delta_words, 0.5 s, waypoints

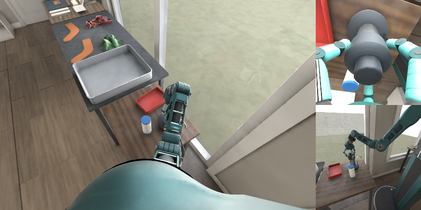R 75 710 475, 0 100 0, 29 0 -96, 77, tips 0 -46 152, 40 23 152, -42 24 152. Base. Head -14 55. Camera 875, 0 82 57, 100 0 0

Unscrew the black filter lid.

R right 0 ccw 64 close 16t500504499i494496499m505496499 B500500500
